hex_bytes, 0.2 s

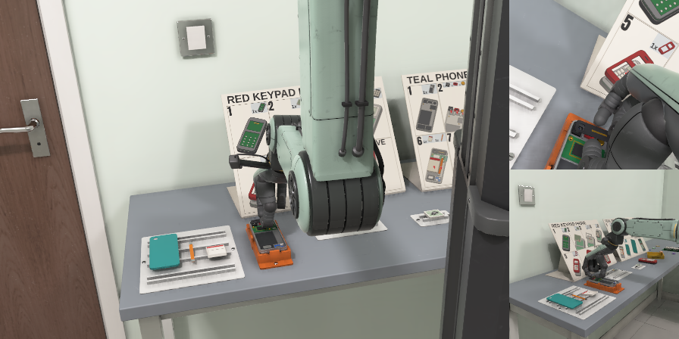R -12 522 1004, -11 99 -7, -10 6 99, 9, tips 22 37 129, 24 78 130, 8 52 88, -13 49 78. Base. Camera 1350, -2 37 93, 100 6 0

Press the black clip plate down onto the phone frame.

80B7FD7A0800800800ECF8008008007FE7EB800800800800800800800800800800
